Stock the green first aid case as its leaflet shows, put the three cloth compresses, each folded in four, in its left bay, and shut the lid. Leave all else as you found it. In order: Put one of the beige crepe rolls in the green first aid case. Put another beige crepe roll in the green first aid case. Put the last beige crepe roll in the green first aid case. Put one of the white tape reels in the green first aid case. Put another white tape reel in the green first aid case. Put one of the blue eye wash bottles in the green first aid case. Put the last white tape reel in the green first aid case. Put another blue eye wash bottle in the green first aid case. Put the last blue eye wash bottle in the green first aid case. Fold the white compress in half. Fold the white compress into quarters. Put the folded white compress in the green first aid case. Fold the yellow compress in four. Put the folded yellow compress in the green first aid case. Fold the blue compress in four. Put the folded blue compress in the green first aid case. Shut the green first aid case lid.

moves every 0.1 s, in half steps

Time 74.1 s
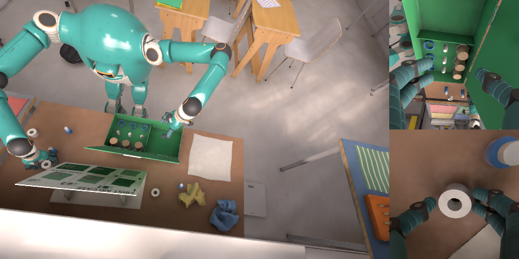C563 R359751307491599494583510555046t500468646i512531646m488531647e326674373 L498694344458591501497500400056t500537646i512464647m488464647e553635411

Rt500505500i500495500m500495500
Rt500505500i500495500m500495500
Rt500505500i500495500m500495500
Rt500502500i500495500m500495500
Rt500503499i500499499m500498499
Rt500507498i500496499m500495499
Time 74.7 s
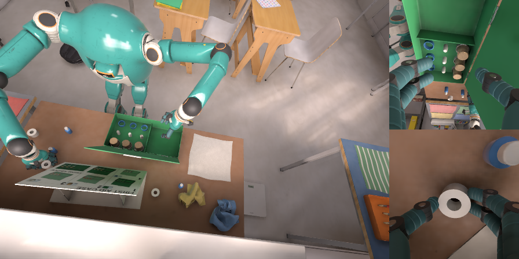C563 R359751307491599494583510555036t500473646i512525647m488525647e326674373 L498694344458591501497500400056t500537646i512464647m488464647e553635411

Rt500512496i500494498m500493497
Ri500492498m500492497
Rt500511497i500491498m500491498
hold
hold
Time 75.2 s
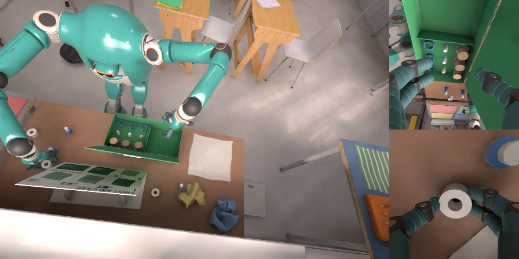C563 R359751307491599494583510555034t500475645i512525646m488526647e326674373 L498694344458591501497500400056t500537646i512464647m488464647e553635411

hold
R500488500e498486498
R500474502
R502450504
R509432507
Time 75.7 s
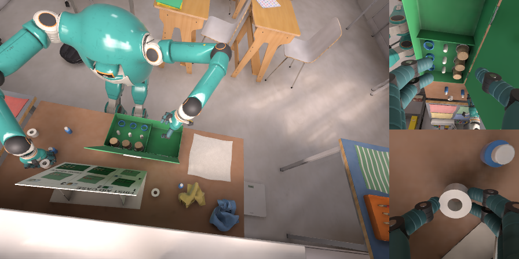C563 R359745308491599494583511555034t500475645i512525646m488525647e324670373 L498694344458591501497500400056t500537646i512464647m488464647e553635411

R524430517502496500500
R542436531502494500500
R557444541500492500500
R564450549500492500500e500468500
R569456550500492500500e506470497
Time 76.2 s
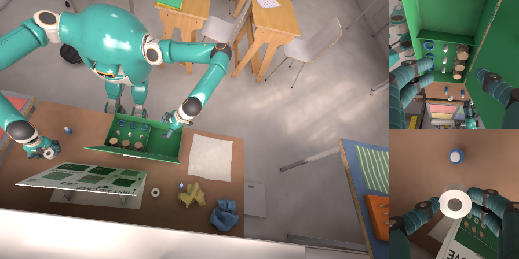C563 R371728317492599493579511560034t500475645i512525646m488525647e323661373 L498694344458591501497500400056t500537646i512464647m488464647e553635411

R571460550502490500500
R575470549502488500500
R579480549502488500500
R583492548502490500500
R586496546500488498500
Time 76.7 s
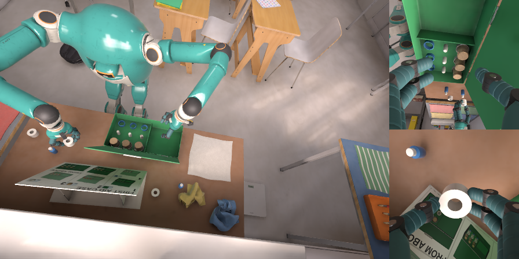C563 R392721331492599493573510568034t500475645i512525646m488525647e330658370 L498694344458591501497500400056t500537646i512464647m488464647e553635411

R586498544500488498500e550496480
R584498546500488500500
R586498546500488500500
R586498546502488500500
R586498546502488500500
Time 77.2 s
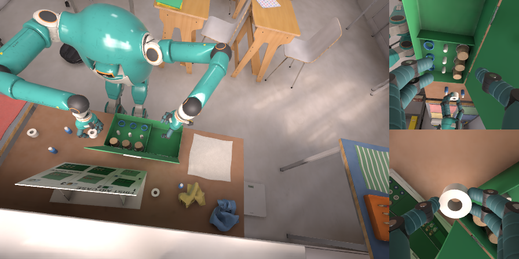C563 R415721344493599492565510576034t500475645i512525646m488525647e346658364 L498694344458591501497500400056t500537646i512464647m488464647e553635411

R586500544500488498500
R587504536500490498500
R590510525500494500500e586502493
R593516517e591504499
R590522509e587512505
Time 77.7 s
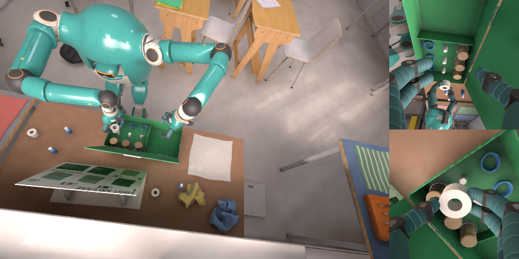C563 R439723354493599492559510580034t500475645i512525646m488525647e368659363 L498695344458591501497500400056t500537646i512464647m488464647e553635411

R573532505
R555542503
R532540502
R514528500
R504516500
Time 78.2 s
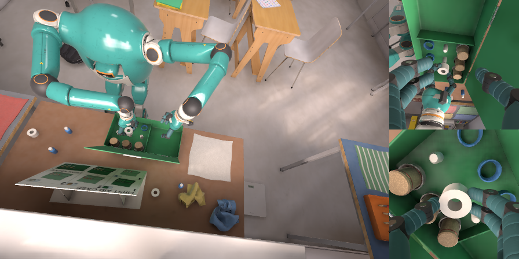C563 R453732355494599492559510580034t500475645i512525646m488525647e382665365 L498694344458591501497500400056t500537646i512464647m488464647e553635411

hold
hold
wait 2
R500502500
R500506500
R500510498
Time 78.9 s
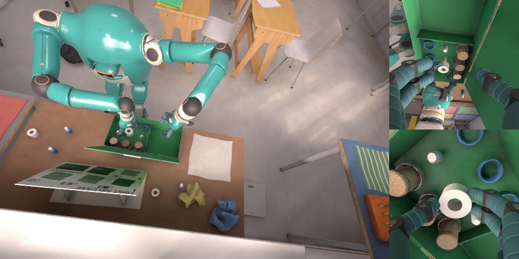C563 R453733354494599492559510580034t500475645i512525646m488525647e382666365 L498694344458591501497500400056t500537646i512464647m488464647e553635411

R500510498
R500510500
R500512502
R500512502
R500510500
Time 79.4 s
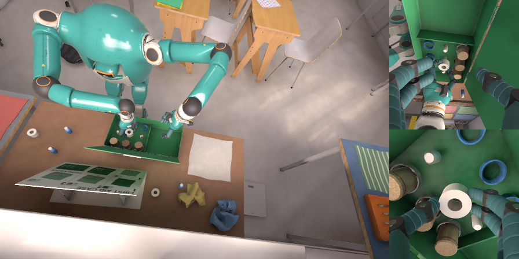C563 R453736354494599492559510580034t500475645i512525646m488525647e382668365 L498694344458591501497500400056t500537646i512464647m488464647e553635411

R500510500
R498512500
R498512500
R500512500
R500512500
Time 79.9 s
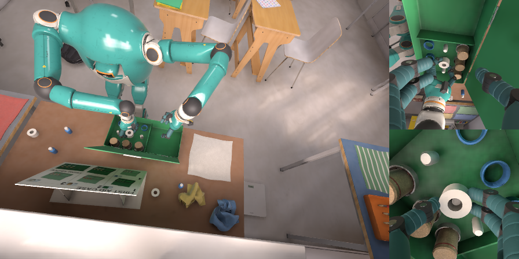C563 R453739354494599492559510580034t500475645i512525646m488525647e382670365 L498694344458591501497500400056t500537646i512464647m488464647e553635411

R500512500
R500510500
R500510500
R500510500
R500510500
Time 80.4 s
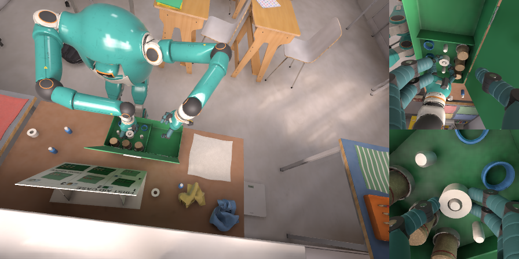C563 R453742354494600492559510580034t500475645i512525646m488525647e382671366 L498694344458591501497500400056t500537646i512464647m488464647e553635411

R500506500
R500504500
hold
R500500500
hold
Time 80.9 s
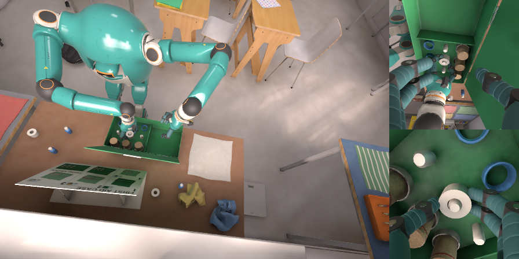C563 R453743354494600492559510580034t500475645i512525646m488525647e382672366 L498694344458591501497500400056t500537646i512464647m488464647e553635411

hold
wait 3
Rt500508498i500493498m500492498
Rt500504499i500497499m500497499
Rt500499500i500501500m500501500
Rt500498500i500502500m500502500
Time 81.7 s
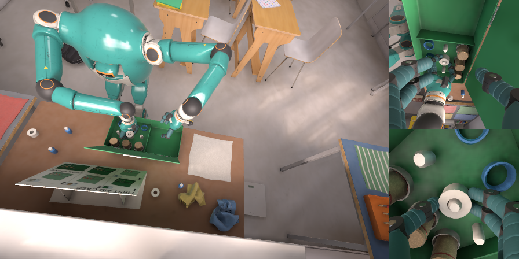C563 R453743354494600492559510580036t500473645i512526646m488526647e382672366 L498694344458591501497500400056t500537646i512464647m488464647e553635411

Rt500497500i500503500m500503500
hold
hold
Rm500501500
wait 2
R500488500
R500472500t500499500
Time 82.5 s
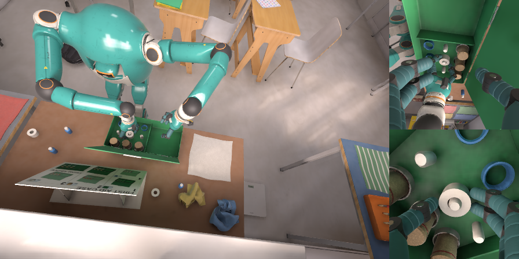C563 R453741354494599492559510580041t500471645i512529646m488529647e382671366 L498694344458591501497500400056t500537646i512464647m488464647e553635411

R500446502
R494428503
R474430501
R450440502t500496500i500505500m500504500
R426454501t500494500i500507500m500507500
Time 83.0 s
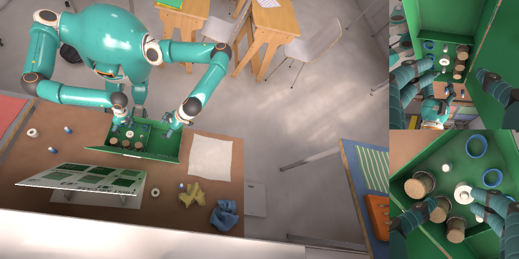C563 R445724355494599492559510580045t500468645i512531646m488530647e375663363 L498694344458591501497500400056t500537646i512464647m488464647e553635411

R409468499t500494500m500506500e406474493
R401480498500504500500
R401488498500508502500
R399498500502510502500
R397504501502512502500
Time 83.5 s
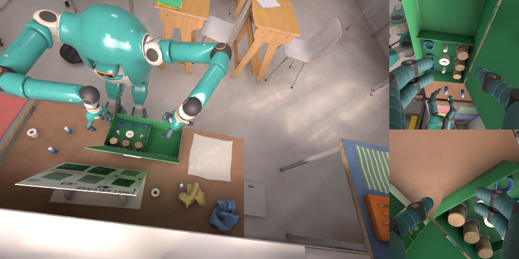C563 R418720354494599492564510576055t500463645i512535646m488535647e349659364 L498694344458591501497500400056t500537646i512464647m488464647e553635411

R397504499500514500500
R399504498500514500500e405492534
R399504498500514502500
R399504498500514502500
R399506498502514502500
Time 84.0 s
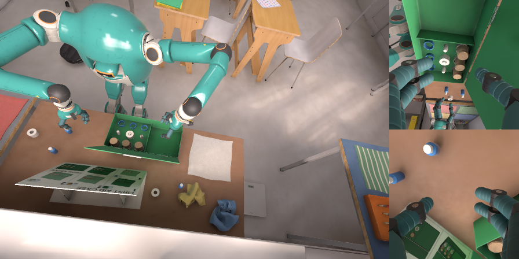C563 R390722353493599493573510567055t500463645i512535646m488535647e323658373 L498694344458591501497500400056t500537646i512464647m488464647e554635411

R399504498500514500500
R397504501500514500500
R397504501500514502500
R399504498500514502500
R399504498500514502500e442482568
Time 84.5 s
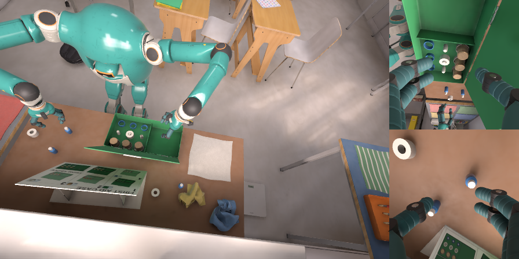C563 R362723352492599494582511557055t500463645i512535646m488535647e303656390 L498694344458591501497500400056t500537646i512464647m488464647e554635411

R399504498500512500500e450478569
R399506500500512500500
R405516498500512500500
R415532494500508502500
R426548491500504502500
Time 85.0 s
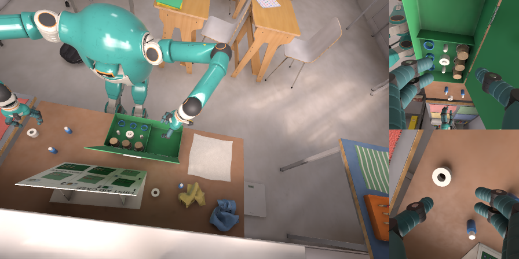C563 R336728351491599495587511549055t500463645i512535646m488535647e291653406 L498694344458591501497500400056t500537646i512464647m488464647e554635411

R442556491
R461544493
R477528495
R490514497
hold
